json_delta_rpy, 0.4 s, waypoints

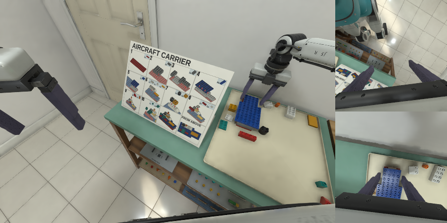R 563 -453 43, 1 0 -100, -56 -83 0, 76. L 340 250 244, 0 0 -100, 0 100 0, 128. Base. Camera 146 -7 498, 64 -6 -77, -9 -100 0

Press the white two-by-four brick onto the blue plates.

{"right": {"position": {"x": -16.8, "y": -12.0, "z": 26.7}, "rotation": {"roll": 0.0, "pitch": 0.4, "yaw": 8.1}}, "left": {"position": {"x": -0.4, "y": 0.0, "z": 0.0}}}
